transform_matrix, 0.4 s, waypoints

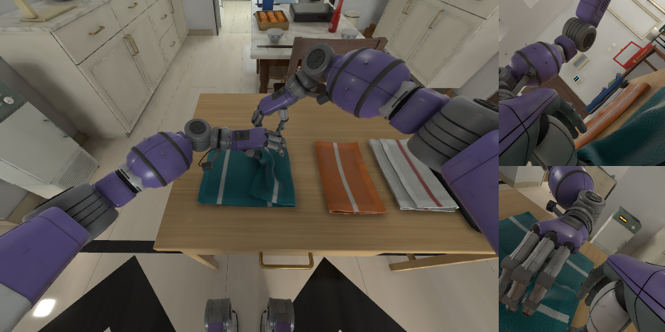R 600 -65 827, 0 1 -100, 1 100 1, 39, tips 15 20 124, 22 74 125, 4 74 125, -13 75 121. L 515 -71 804, 10 -67 -74, 10 74 -66, 43, tips 15 -18 125, 21 -76 126, 4 -76 125, -13 -76 122. Base. Head 0 54. Camera 182 0 1214, 58 0 -81, 0 -100 0
right matrix: -1.000 0.009 -0.004 0.600 0.009 1.000 0.009 -0.065 0.004 0.009 -1.000 0.827; gripper: 0.039; thumb: 0.015 0.020 0.124; index: 0.022 0.074 0.125; middle: 0.004 0.074 0.125; ring: -0.013 0.075 0.121
left matrix: -0.990 0.097 0.101 0.515 0.005 0.743 -0.669 -0.071 -0.140 -0.662 -0.736 0.804; gripper: 0.043; thumb: 0.015 -0.018 0.125; index: 0.021 -0.076 0.126; middle: 0.004 -0.076 0.125; ring: -0.013 -0.076 0.122
base: 0.000 0.000 0.000
head: 0.000 0.951

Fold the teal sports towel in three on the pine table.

right matrix: -1.000 0.009 -0.003 0.599 0.009 1.000 0.000 -0.060 0.003 0.000 -1.000 0.815; gripper: 0.040
left matrix: -0.990 0.098 0.100 0.506 0.006 0.743 -0.669 -0.075 -0.140 -0.662 -0.736 0.805; gripper: 0.047; thumb: 0.015 -0.016 0.125; index: 0.021 -0.078 0.126; middle: 0.004 -0.077 0.125; ring: -0.012 -0.079 0.122
